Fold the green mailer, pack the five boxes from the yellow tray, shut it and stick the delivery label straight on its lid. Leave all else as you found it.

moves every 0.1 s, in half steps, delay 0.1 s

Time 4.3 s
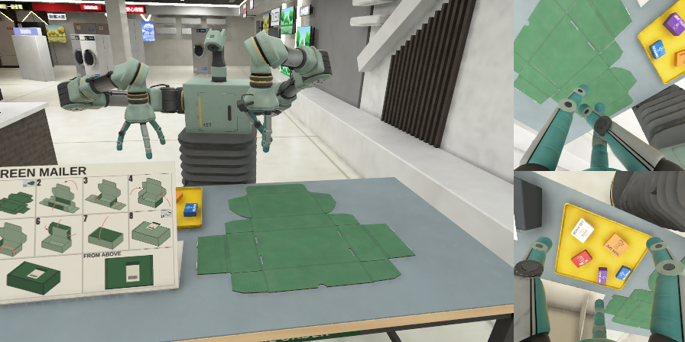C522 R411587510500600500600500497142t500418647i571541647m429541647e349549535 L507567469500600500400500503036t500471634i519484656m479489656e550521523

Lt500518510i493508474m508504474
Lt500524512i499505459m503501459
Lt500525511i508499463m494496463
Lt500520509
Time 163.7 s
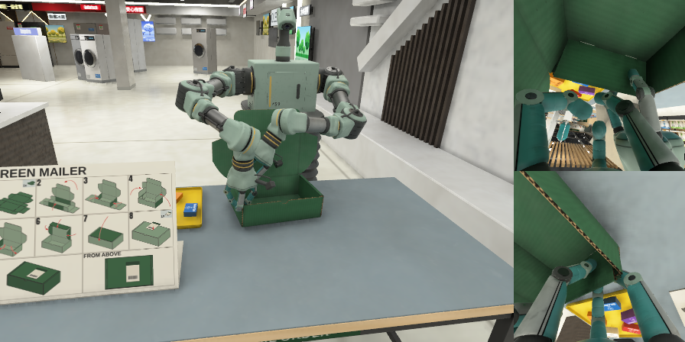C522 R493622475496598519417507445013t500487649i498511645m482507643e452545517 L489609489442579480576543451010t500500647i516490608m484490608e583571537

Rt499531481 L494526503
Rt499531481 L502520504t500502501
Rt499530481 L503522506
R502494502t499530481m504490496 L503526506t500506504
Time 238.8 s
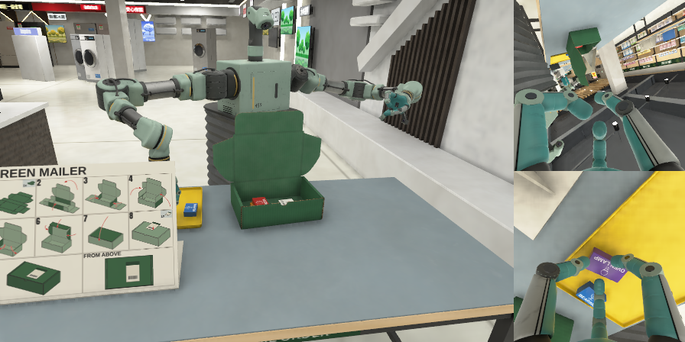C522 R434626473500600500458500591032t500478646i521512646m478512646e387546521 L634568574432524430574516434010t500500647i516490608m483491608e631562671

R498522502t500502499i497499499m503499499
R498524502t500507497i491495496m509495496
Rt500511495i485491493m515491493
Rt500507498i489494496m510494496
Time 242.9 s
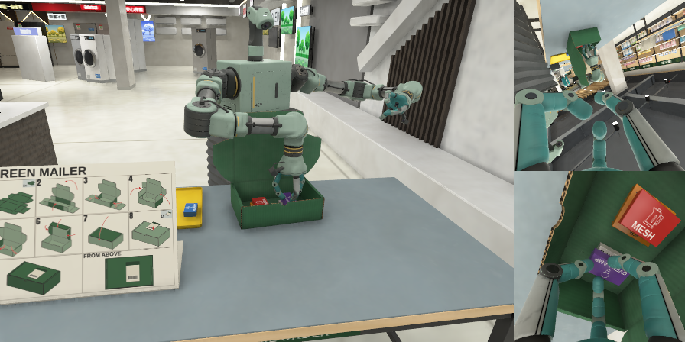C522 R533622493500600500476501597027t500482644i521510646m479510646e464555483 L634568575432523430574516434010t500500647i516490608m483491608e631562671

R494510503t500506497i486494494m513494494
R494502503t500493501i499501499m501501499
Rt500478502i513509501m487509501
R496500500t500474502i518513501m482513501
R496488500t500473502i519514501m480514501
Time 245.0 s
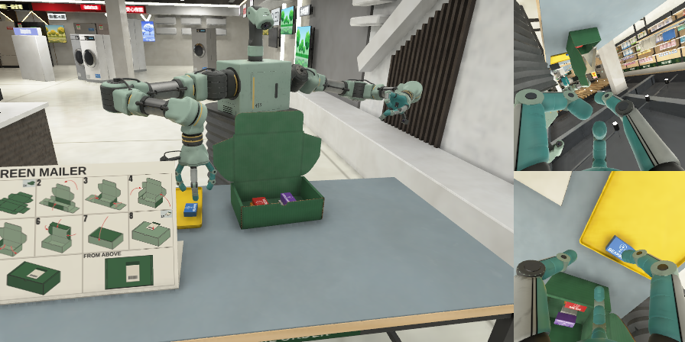C522 R454612483501600500489500599075t500455646i539523647m460523647e392545515 L634568574432524430574516434010t500500647i516490608m483491608e631562671

R474526541
hold
hold
hold
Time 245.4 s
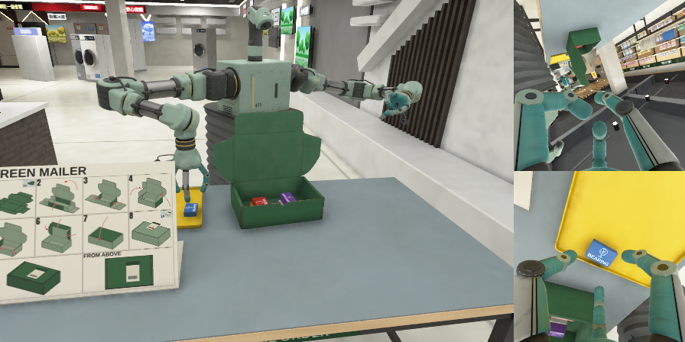C522 R451616488500600500492500600075t500455646i539523647m460523647e389544519 L634568574432524430574516434010t500500647i516490608m483491608e632563671

hold
Lt500504501i501500504m499499504
Lt500524507i508495521m492495522
Lt500549508i529483537m471483538
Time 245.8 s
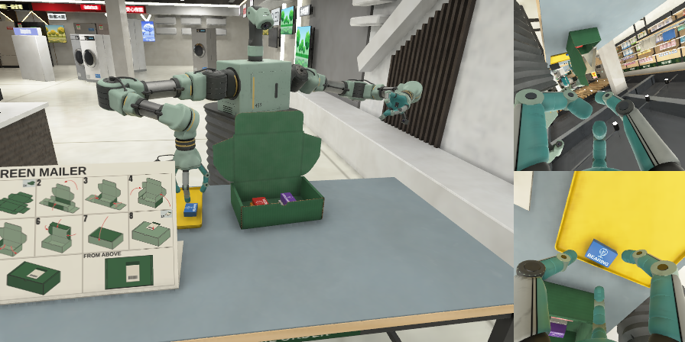C522 R451616488500600500492500600075t500455646i539523647m460523647e389544519 L634568575432524430574516434016t500507649i518490615m482490615e631562671

Lt500567500i543475533m457475533
Lt500558493i546474517m455474517
Lt500536492
Lt500515495m486492499
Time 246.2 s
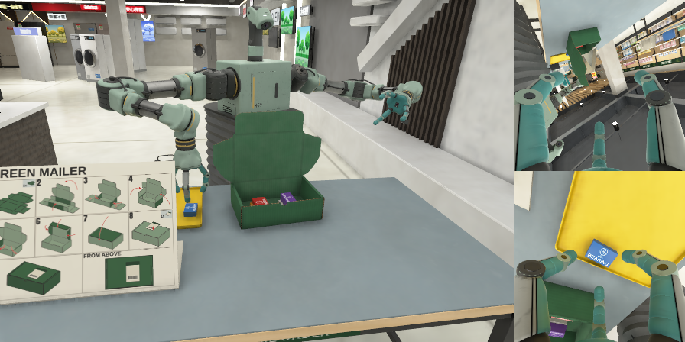C522 R451616488500600500492500600075t500455646i539523647m460523647e389544519 L634568574432524430574516434138t500577649i567462648m433462648e631562671

Li504497499m496497499
hold
R500518500t500508500i493495500m507496500 Lt500492500i493504500m507504500
R500554500t500512500i490494500m510494500 Lt500488500i490506500m510506500
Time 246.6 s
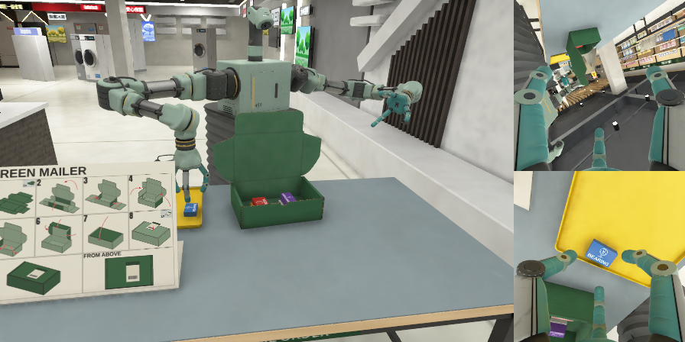C522 R451617488500600500492500600072t500456646i538522647m461522647e389544519 L634568574432524430574516434142t500580647i569460647m431460647e631562671

R498576500t500512500i490494500m511494500 Lt500489499i490506499
R494572501t500512500i489494500m511494500 Lt500492499i491505499m508505499
R490552499i493496500 Lt500494500i490506500m508505500
R486536499t500504499i494497498m505497498 Lt500495500i489506500m509505499
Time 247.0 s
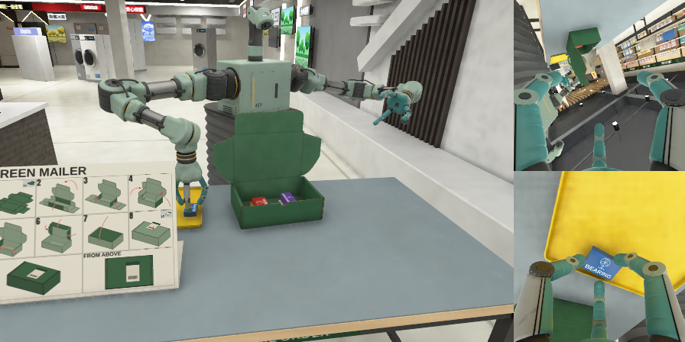C522 R450629487500600500492500600043t500471646i526515647m474515647e391546516 L634568574432524430574516434115t500566647i556468646m443467647e631562671

R486524501t500500501i497498500m501500500 Lt500495500i489506500m509505500
R486518501t500503499i496498499m506498499 Lt500494500i490506500m510505500
R490508501t500508498i491496497m512496497 Lt500492500i490506500m510506500
Rt500508497i490496496m513494496 Lt500492500i490506500m510506500
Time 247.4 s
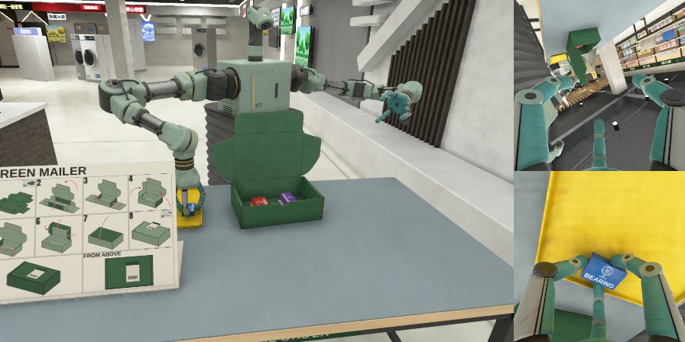C522 R449632487500600500492500600041t500473646i525513646m473515647e390546516 L634568575432524430574516434092t500559647i543475647m454473647e631562671

Rt500508497i489495496m514494495 Lt500491500i490506500m510506500
Rt500508497i488495496m515493495 Lt500491500i490506500m510506500
Rt500509497i486494495m516493494 Lt500492500i490506500m510506500
Ri485494495m517492494 Lt500489500i490506500m511506500
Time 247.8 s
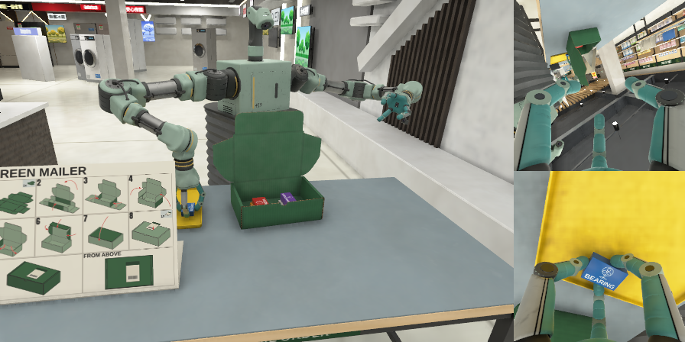C522 R449632487500600500492500600040t500474646i524513646m473514646e390546517 L634568574432524430574516434067t500548647i532482647m466480647e631562671

Rt500510496i484493494m518492493 Lt500488500i496503500m509505500
Rt500511496i483493493m519491492 Lt500488500i496502500m505503500
R500476500 Lt500488500m503502500
R500432500e491498515 Lt500497499i494503498m505503498
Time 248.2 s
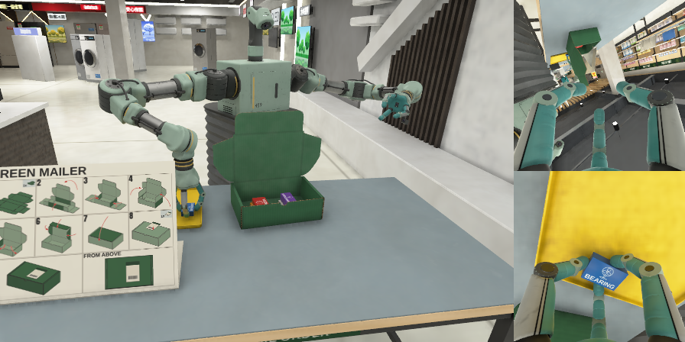C522 R448631487500600500492500600039t500474646i524513646m474514646e390546517 L634568574432524430574516434047t500534647i526485647m474485647e631562671

R512394483500496500500e498496504 Lt500497500i499500500m501501500
R532378457500492500500 Lt500497499i497502499m504502499
R570392439500486500500 Lt500491498i493504497m508505497
R610420435500484500500i482494493m520492492 Lt500499500i500501500m501500500
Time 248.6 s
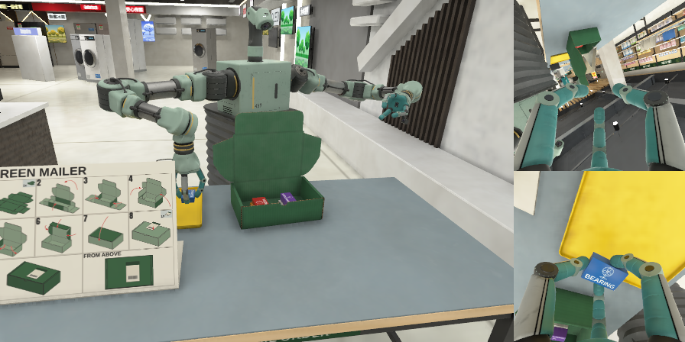C522 R453613481500600500488500599039t500474646i524513646m474514646e392545515 L634568575433524430574516434036t500528646i522487645m479488645e631563671

R643450459500484502500e614494392 Lt500500501i503498501m496498501e502500496
R658472494500486500500e624492395
R662484530500488500500e629492406
R660492556500492500500e632498418
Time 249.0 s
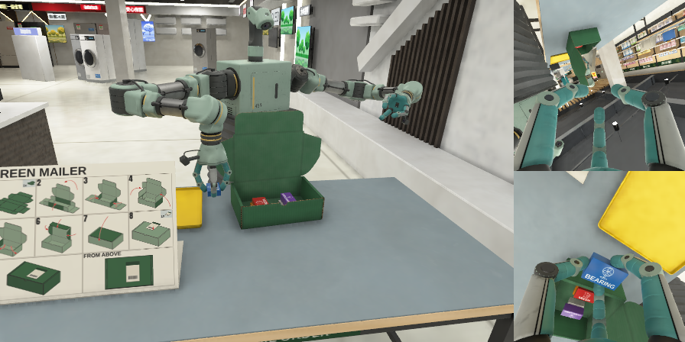C522 R479607477500600500480500598039t500475646i524513646m474514646e411544497 L634568574432524430574516434041t500529647i524486646m475486646e632562671

R658496568500494500500
R658500572500494500500
R629500559
R578500538500496498500
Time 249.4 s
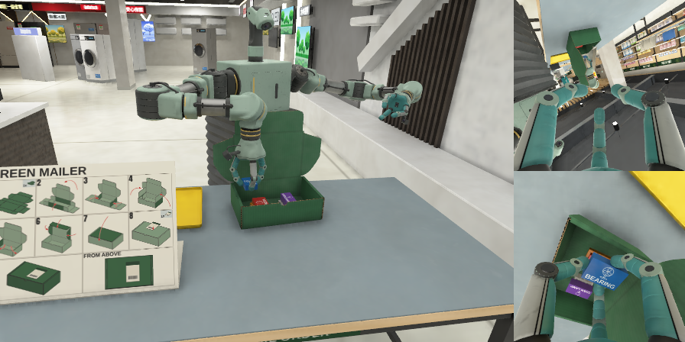C522 R506607489499600500476500597039t500475646i524514646m474514646e436545486 L634568575432524430574516434041t500528647i524486646m475486646e631562672

hold
Ri481495493m520493493
R496498500
hold
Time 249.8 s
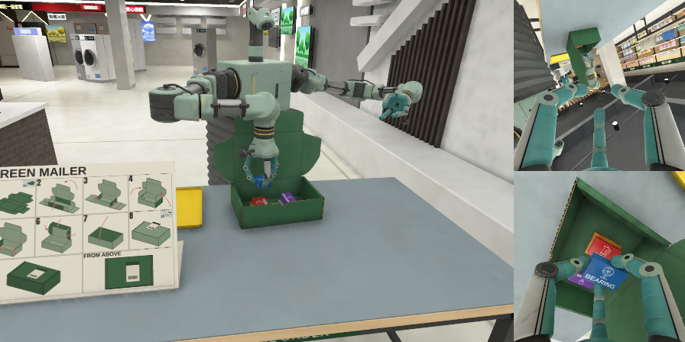C522 R510607491500600500475500597039t500475646i524514646m474515647e439545485 L634568575432523430574516434041t500528647i524486646m475486646e631562672

hold
hold
L498498500
R498496498
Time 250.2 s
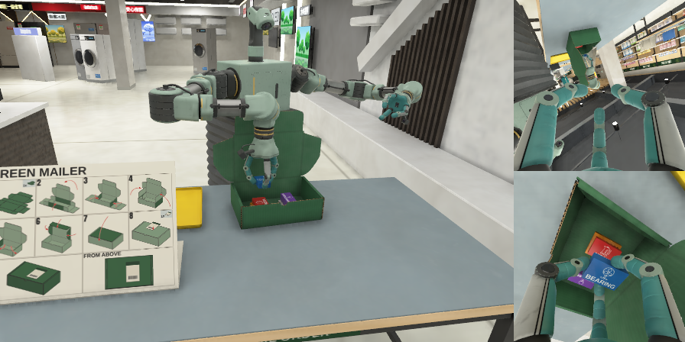C522 R510607490500600500475500597039t500475646i524515646m473515647e439545485 L634568575432523430574516434041t500528647i524486646m475486646e631562672

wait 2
R498498500
hold
Rt500508497m521493492
R498504502
R498530502
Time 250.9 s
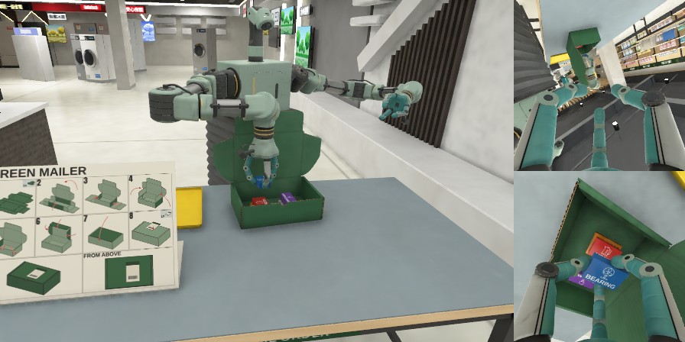C522 R510607490500600500475500597039t500475646i524515646m474515647e439545485 L634568574432523430574516434041t500528647i524486646m475486646e631563672

R498558500
R496576500
R498574500
R498558502
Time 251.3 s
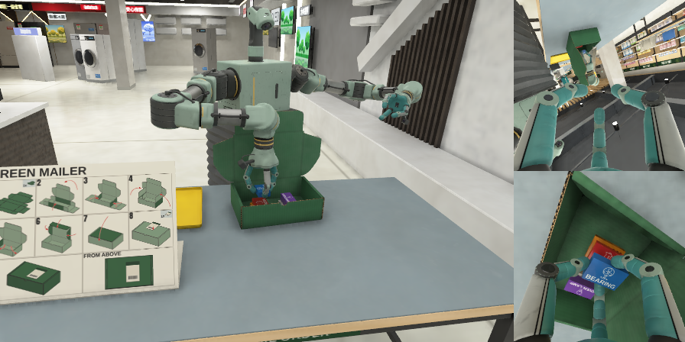C522 R510618490500600500475500597039t500475646i524515646m474515647e440551485 L634568574432524430574516434041t500528647i524486646m475486646e631563672

R498542502 L498496500
R498522502
hold
R498500500 L496498500
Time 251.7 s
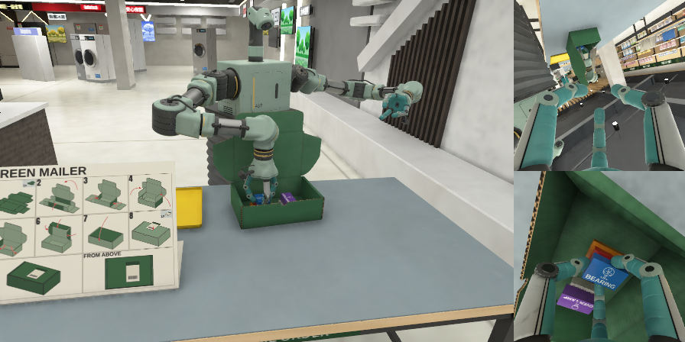C522 R510624490500600500475500597040t500475646i524515646m474516647e440554485 L634568574432524430574516434041t500528647i524486646m475486646e632563671

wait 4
Rt499507498i481495493
hold
hold
R496500500t500504499i490497497m511496497 L491496495
Rt500500499i499500500m501500500 L485496489
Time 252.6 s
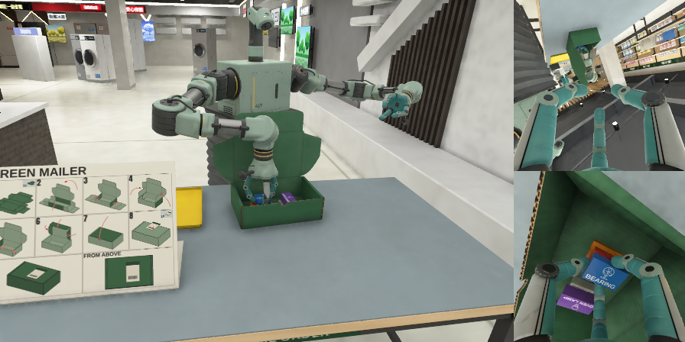C522 R510624490500600500475500597040t500475646i524515646m474515647e440554485 L634568574432523430574516434041t500528647i524486646m475486646e632563671

Rt500499500i501501500m499501500 L478496484
Rt500497500i502501500m498501500 L476498482
R498498500t500496500i503502500m497502500 L476498482
R498488500t500491500i507504500m494504500 L478498482
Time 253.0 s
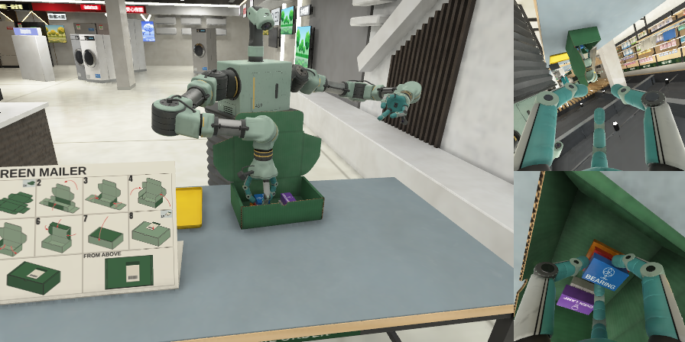C522 R510624490500600500475500597045t500473646i526516647m471516647e440554485 L631568571432523430574516434041t500528647i524486646m475486646e632564670

R498444500t500491500m494504500 L478496482
R498396500503500494500m498502500 L478496484
R499364494512498477500 L478496484
R499360486524496457500i501500500m501499500 L478496484
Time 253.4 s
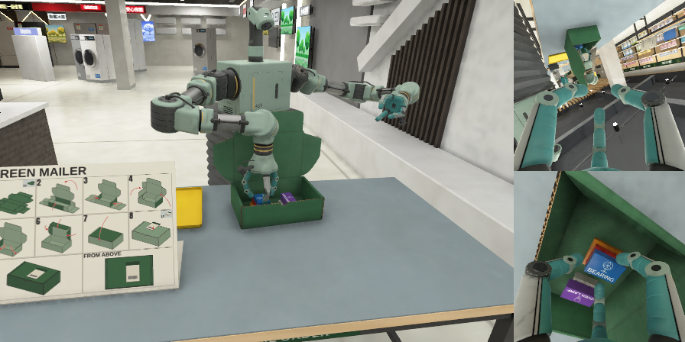C522 R510614490502600501475500597060t500463646i532519647m466520647e437548485 L628568568432524430574516434041t500528647i524486646m475486646e632564669

R500372478534494438500t500499501 L476498482
R501384474541494427500e402494540 L476498482
R503396472544494419500 L476498480
R505404469544494417500 L478498482
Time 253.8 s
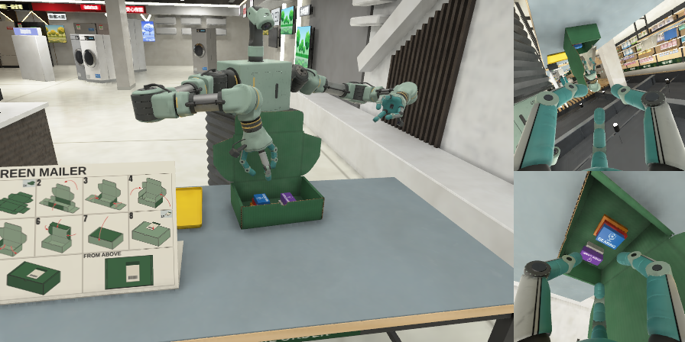C522 R511592487535591521470490595060t500462647i533519647m467519647e420546492 L625568565432524430574516434041t500528647i524486646m475486646e632566668

R505412469544496415500 L478498482
R505418471542496415500 L480498484502500500500
R507422471542498415500 L478496484
R507430473538498420500 L480496486
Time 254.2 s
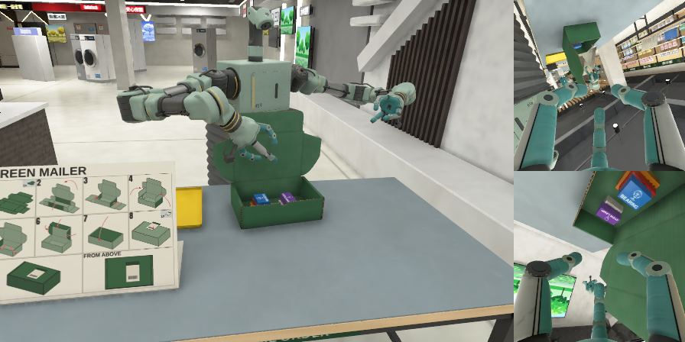C522 R513576483571556542460483590060t500462647i533519647m467519647e412550497 L621568562432524430574516434041t500528647i524486646m475486646e632566666

R506452479528500441500 L485496489
hold
hold
R500496504
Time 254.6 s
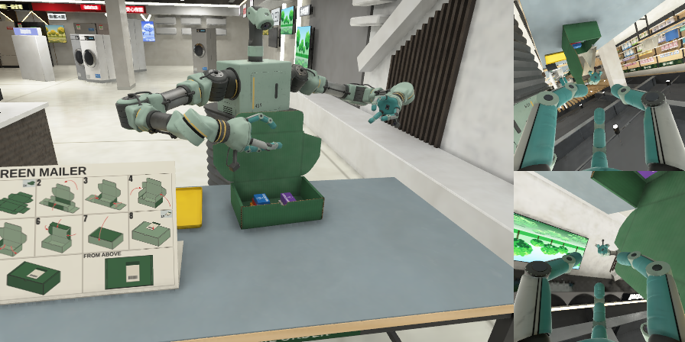C522 R515568479584525548455484588060t500462647i533519647m467519647e412554498 L619568560432524430574517434041t500528647i524486646m475486646e632567665

hold
R498498504
hold
B500500499
B497499491
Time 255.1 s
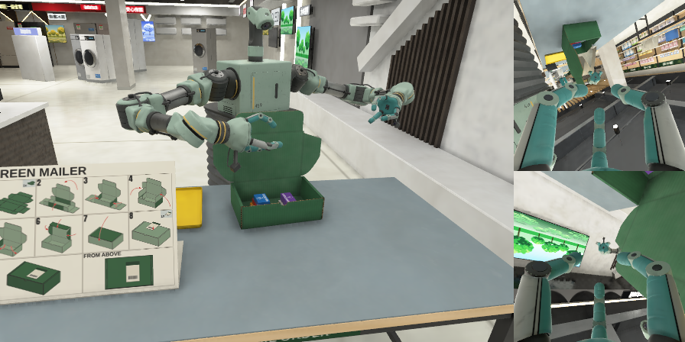C522 R515568479584524548455484588060t500462647i533519647m467519647e412554498 L619568560432524430574517434041t500528647i524486646m475486646e633567665

B493498477
B487497460
B483496446
B479495436
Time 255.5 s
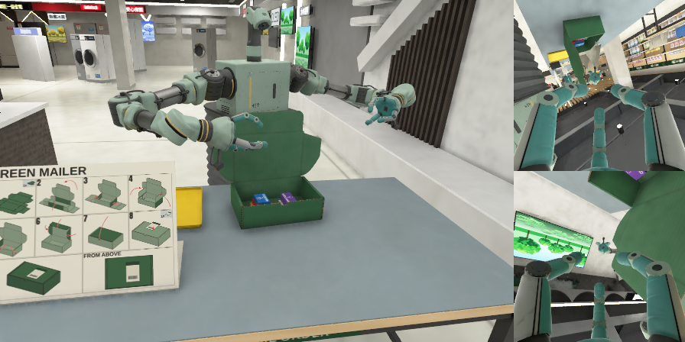C522 R497568482589524539464483592060t500462647i533519647m467519647e396554511 L609568551425524438566517427041t500528647i524486646m475486646e633567654

B477495431
B477495429
B479495433
B482496441
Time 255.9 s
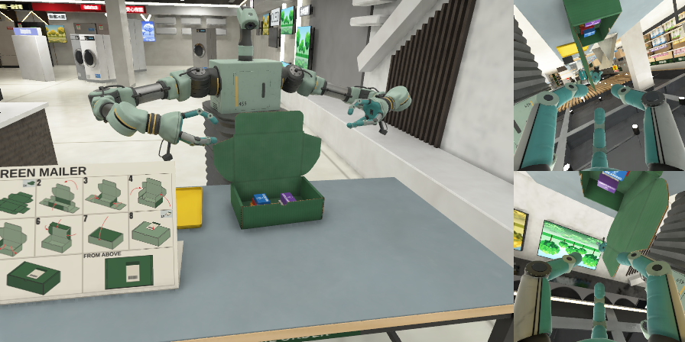C522 R462568491595524520484484597060t500462647i533519647m467519647e370554540 L586568536414524454550517415041t500528647i524486646m475486646e631567632

B485497453
B490498468
B495499486
L504500502
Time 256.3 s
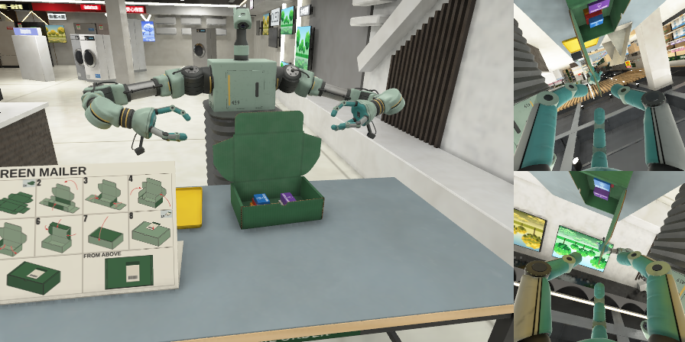C522 R446568499597524510493484598060t500462647i533519647m467519647e360554556 L574568531410524463541516411041t500528647i524486646m475486646e629567622

hold
hold
hold
hold
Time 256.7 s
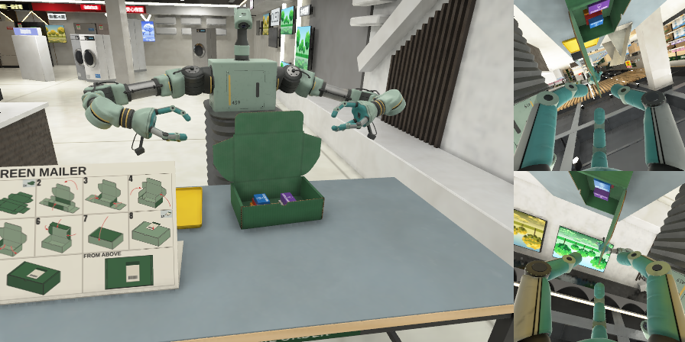C522 R447568498596524511493483598060t500462647i533519647m467519647e360554556 L575568531410524463542517411041t500528647i524486646m475486646e629567622

R544496522498500500500t500506500i496497500m505497500 L462496500498500500500
R592498539496500500500 L427496495496502498500
R630498553494498499500t500506500i495497500m505497500 L399498492
R634496557t500505500i495498500m505497500 L395496493494502499500
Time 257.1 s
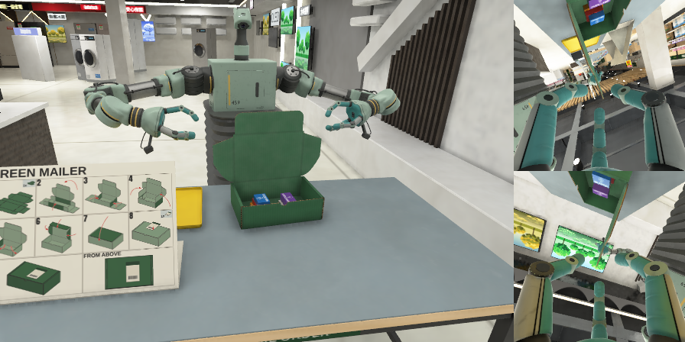C522 R459568503596524511493485599050t500468647i529516647m471517647e361556554 L565568530410524463541515410041t500528647i524486646m475486646e628569620

R624494552496500498500t500504499i497498499m504498499 L396496490
R611494543t500510497i489494496m511494496 L400496488
R600496534t500501500i498499500m501499500 L406496483
R589498527t500498501 L414496483
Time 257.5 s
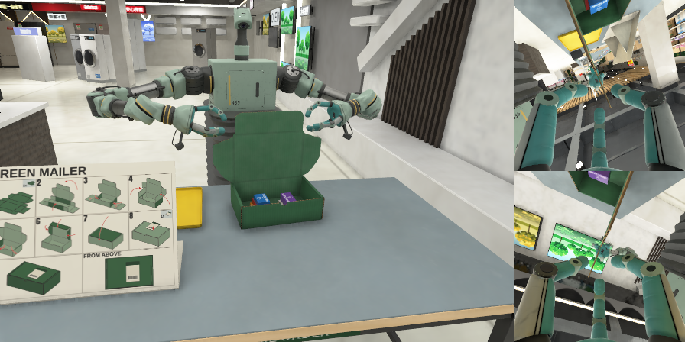C522 R480568510596524510493487599033t500476645i521512645m479512645e367558547 L548568528410524463541513410041t500528647i524486646m475486646e626572613

R560498518 L440496488
R529496511i502501501 L469496495
hold
R500496504
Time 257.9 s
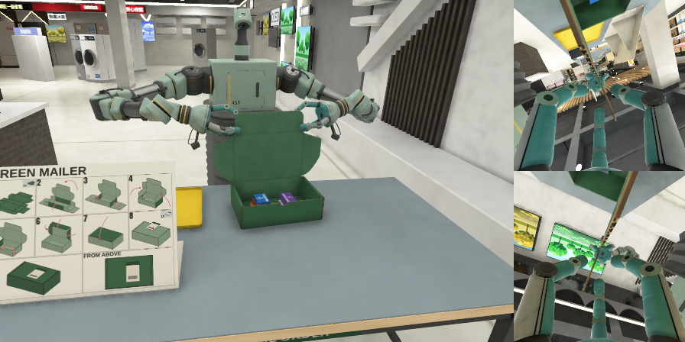C522 R487568512597524510493487599041t500471647i524514647m475514647e371559543 L541568526410524463541513410041t500528647i524486646m475486646e624574608

hold
hold
R500496500518506502500 L500498500517496506500
R500494500534510503500 L500496500531490513500
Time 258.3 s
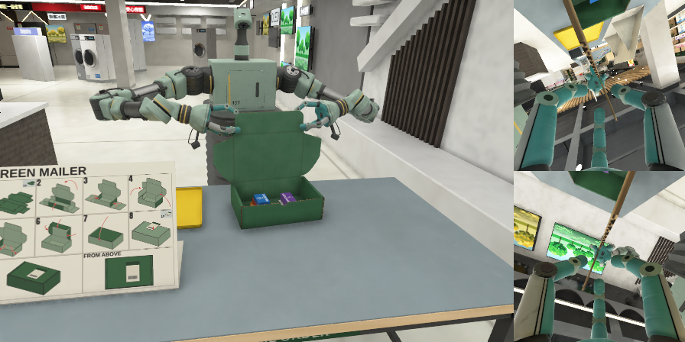C522 R487568512597524510493485599041t500471647i525514647m475514647e371559543 L541568526410524463541515410041t500528647i524486646m475486646e624573608

R500492500549516505500 L500492498544484520500
R502492500553516505500 L500490500548482521500
R502492500555518504500 L498492498550482521500
R502492498555516504500e503482494 L500492498550484521500
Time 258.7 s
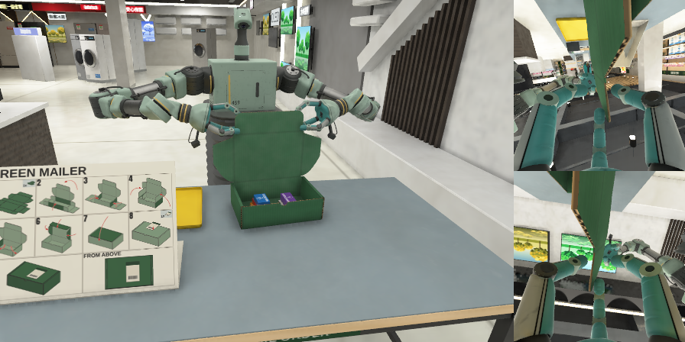C522 R488567512597524508503456590041t500471647i525514647m475514647e370557543 L541567525411524461546544423041t500528647i524486646m475486646e625571608

R503494490555514506500e507482489 L503494490550486521500
R506494481555510506500e516482480 L506494481550490521500
R507496473555508506500 L507496473552492521500
R509498471555506506500 L507498469552494521500
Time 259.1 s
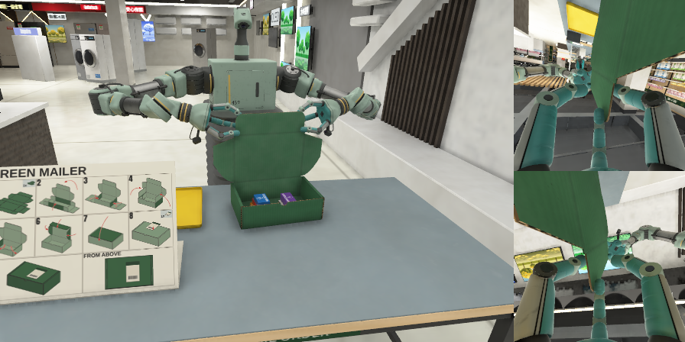C522 R488566509597524509511430571042t500471647i525514647m475515647e372553541 L541566522411524462543570443042t500529647i524486646m475485646e624570605

R509498469555506506500 L507498469552496521500
R509498471555504506500t500501499 L507498471552496521500
R507498471557504508500 L507500473552496519500m499503500
R507500473557502510500m499497499 L507500473554496519500
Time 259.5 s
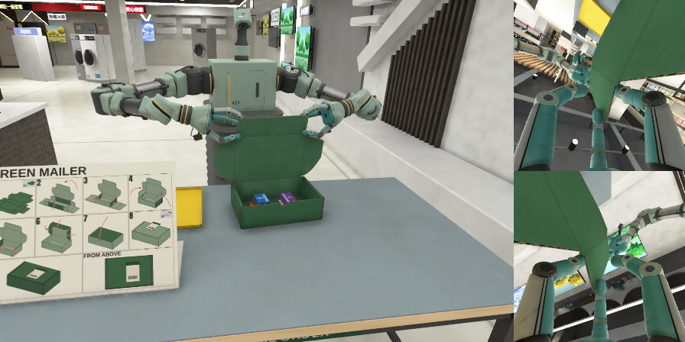C522 R490566503596524515516411544042t500470647i525514647m476517647e376552536 L543566517409524467535588469042t500530647i524486646m476483646e622569599

R505504473556500512500 L508504475556498516500m498504500
R506506475556500512500m497496499 L506504475556500516500t500499499m498505500
R506506475556500512500t500502500m497496500 L506506475556502514500m498506500
R506506475556500512500m497495500 L506508475556502514500m498506500
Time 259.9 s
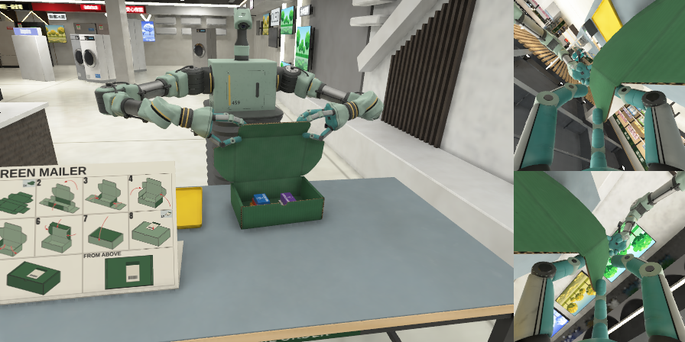C522 R491567499594525523522403513042t500470647i525514647m476516646e382551532 L544567512406525475526597500042t500530647i524486646m476484647e620567593

R508510475556500514500 L505512473556498514500m498506500
R507518473554502515500t500502499m498495500 L507520473554496513500t500498500
R507532471548504515500t500502499 L507532471547496509500
R507544473537504512500 L507544473539498508500m499505500
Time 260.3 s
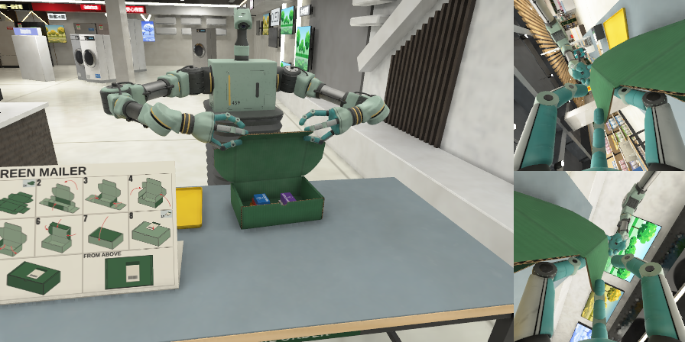C522 R492570494592524530530406482042t500472646i525514647m474515646e389551527 L545570507405524482518594530042t500528646i524486646m474485647e617566586

R505546485523502508500 L503546486
R500536500506500501500 L500538500506500501500m499506499
R497502514485496495500t500499501m500495500 L495504513486504497500t500501500m500506499
R494468521469490489500 L496470521469508493500
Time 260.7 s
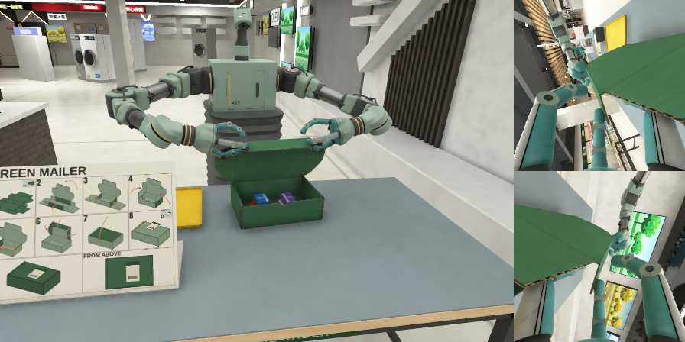C522 R493577492592524532532409475042t500472646i525514647m473514647e391553526 L545576506404524484516591537041t500528646i524486646m474486647e615568584

R491450527452486485500m501496500 L495452529451514491500
R487454533442482480500m502498500 L498452536439518490500m501504499
R485468532433482477500 L497468534431520489500m501503499
R487482525431482475500m501501500 L501482530428518487500m501501499
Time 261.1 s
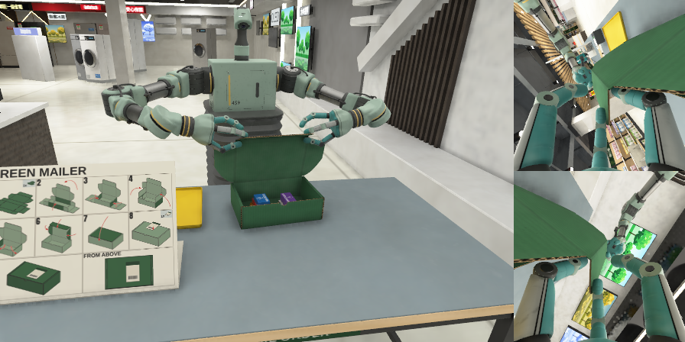C522 R491569497591524533523403508040t500471647i525514647m475511647e387552528 L545569511404524485524597504040t500529646i524486646m475489646e617567587

R486490520431482475500m501502500 L502492524426516487500
R488496517435484476500m500503500 L504496522431516489500m500499500
R491498513454490485500 L504496516451512493500m499498500
R495498507475496492500 L501498510474506497500m499497501
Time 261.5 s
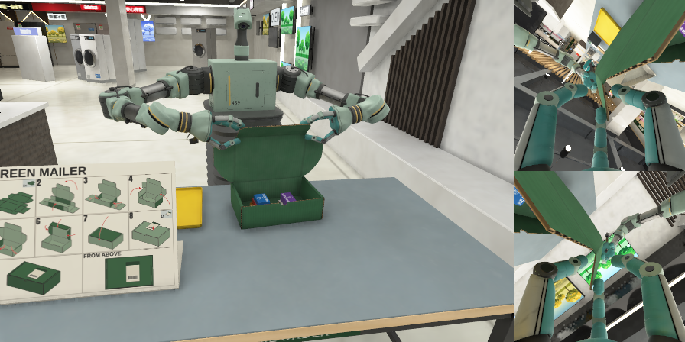C522 R489569500592524532508411545041t500471647i525514647m475514647e384555531 L546569514404525485529589464040t500529646i524486646m475488646e618569590

R498498502492498497500
hold
Lm500499500
hold
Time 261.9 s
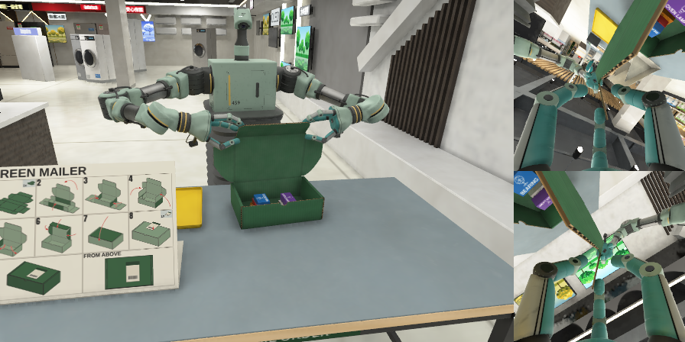C522 R488569500592524532506413548041t500471647i525514647m475514647e384555531 L545569514404524484529587460041t500529646i524486646m475486646e618569591

R484496502496498498500t500492500i507504500m493504500 L515496507496502498500t500509500i508496500m493495500
R455494496485496495500t500484500i514508500m486508500 L542496516486504497500t500517500i516491500m485491500
R429488491481496494500t500477500i520512500m480512500 L567488525479504496500t500524500i522488500m479488500
R419480492483496494500t500474500i523513500m477513500 L576480534482504498500t500526500i524486500m476486500
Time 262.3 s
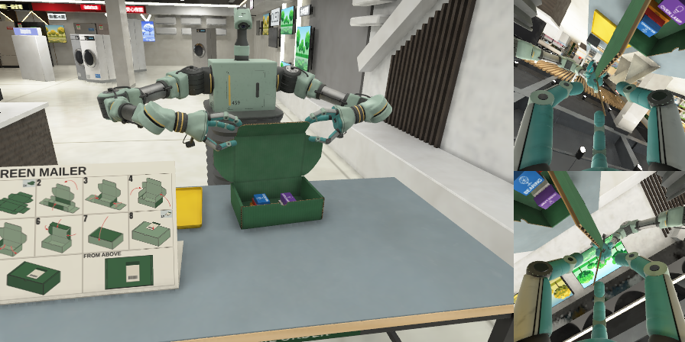C522 R483568499592524532504416553069t500457647i536521647m463521647e381555533 L551568516404524484529584455071t500545647i537478647m463479647e620568594

R419472498486496499500t500477499i521512499m479512499 L572470537485504495500t500522500i520489500m480488500
R426464504482496504500t500486499i514508499 L564464538487504489500t500513500
R445464510473494511500m493504499 L544466534484506478500
R472472517460490518500t500498500 L517472528476510464500
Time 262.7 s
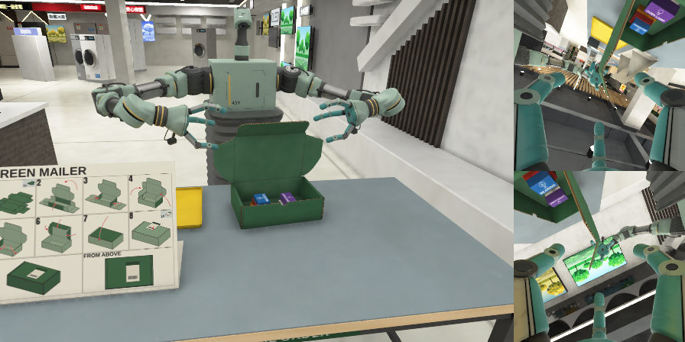C522 R470563498591529531503422562114t500435646i556532646m444532646e375551537 L563563522406529484533578447115t500566647i557468647m444467647e624563600

R496482524450486525500 L492482525469514455500m499500500
R511488527445486528500e502452496 L478488520465514449500
R517490528443486528500e504452496 L472492517462514448500e504468496
R519490530443486528500 L469492515462514448500e501460490
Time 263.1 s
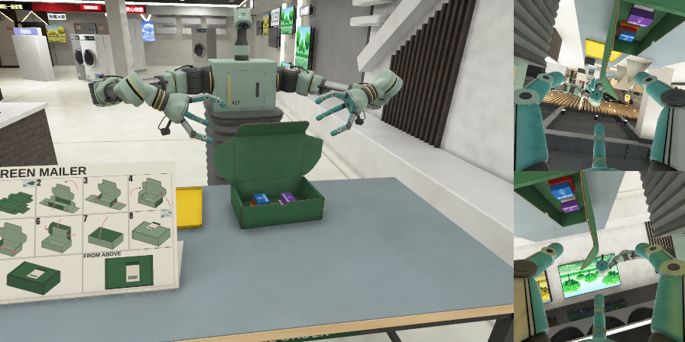C522 R470562502582551526507445583116t500434647i557533646m443533646e374543538 L561562525415551483546555430116t500566647i557468647m443467647e626555600

R521494530443486528500 L467492515462514448500
R521492530443486528500 L467490515462514448500
R521494530443486528500 L468492517462514448500
R521494530443486528500 L468494517464514447500
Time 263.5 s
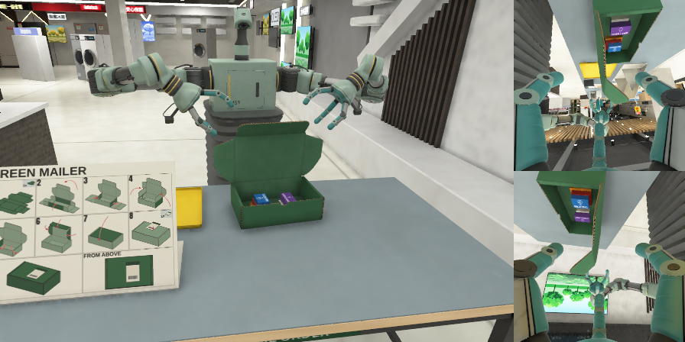C522 R473562507570570511506478597116t500434647i557533646m443533646e375536538 L556562527433570476552522418116t500566647i557468647m443467647e626548598

R521494530443486528500 L468494517465514449500
R521494532445486528500 L466494518465514449500
R521494532445486528500 L466494518463514450500
R521494532443486528500 L466496518462514448500
